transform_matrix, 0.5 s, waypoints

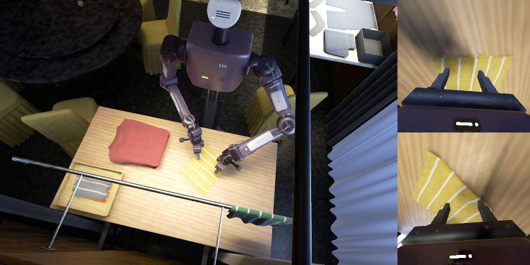R 352 -12 868, 23 18 -96, -92 -29 -27, 67. L 419 143 871, 9 -13 -99, 87 -47 14, 68. Base. Camera 905 52 2265, -45 -6 -89, -21 98 4
right matrix: 0.324 -0.919 0.227 0.352 -0.941 -0.288 0.175 -0.012 -0.095 -0.270 -0.958 0.868; gripper: 0.067
left matrix: 0.479 0.873 0.092 0.419 0.875 -0.467 -0.127 0.143 -0.068 0.141 -0.988 0.871; gripper: 0.068
base: 0.000 0.000 0.000

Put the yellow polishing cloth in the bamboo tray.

right matrix: -0.169 -0.979 0.118 0.372 -0.976 0.182 0.117 -0.015 -0.136 -0.095 -0.986 0.856; gripper: 0.072
left matrix: 0.487 0.873 -0.005 0.443 0.865 -0.483 -0.132 0.126 -0.118 0.060 -0.991 0.857; gripper: 0.072
